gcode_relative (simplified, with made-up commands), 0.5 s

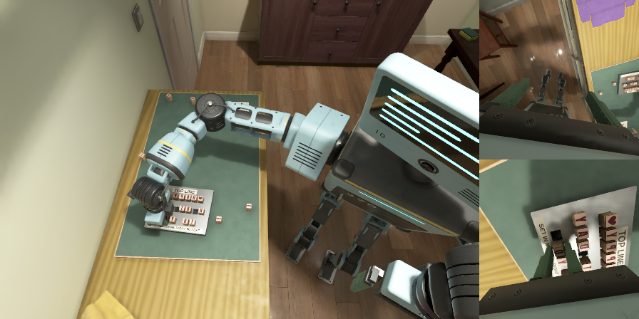R 455 -580 52, 1 0 -100, -90 -43 -1, 23. L 432 10 446, 0 0 -100, 0 -100 0, 110. Base. Camera 596 -184 949, -46 -29 -84, -54 84 0

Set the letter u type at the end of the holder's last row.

T1 G91 G1 X0.0 Y0.1 Z2.4 A0.0 B0.0 C0.0 S31.3
